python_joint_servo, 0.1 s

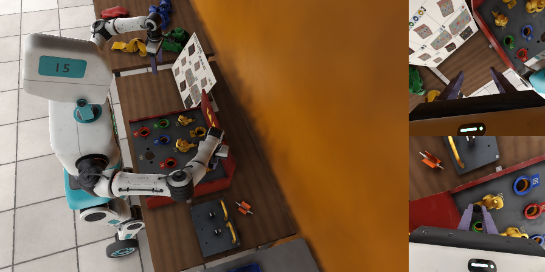R joints 103 27 -115 82 -75 74 168, 530 -155 143, 0 0 -100, -88 47 0, 25. L joints 107 69 -80 104 -77 114 8, 400 371 328, 0 0 -100, -50 -87 0, 80. Torso joints 357. Base. Camera 228 -768 1400, 21 52 -83, 95 -30 6
right.servo_j([1.805, 0.467, -1.999, 1.425, -1.312, 1.292, 2.933])
right.gripper.move(0.025)
left.servo_j([1.872, 1.202, -1.399, 1.811, -1.345, 1.983, 0.141])
left.gripper.move(0.080)
torso.move(0.357)
base.move(0.000, 0.000, 0.000)

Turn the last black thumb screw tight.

right.servo_j([1.806, 0.467, -1.998, 1.425, -1.311, 1.294, 2.938])
right.gripper.move(0.040)
left.servo_j([1.872, 1.203, -1.399, 1.812, -1.345, 1.983, 0.141])
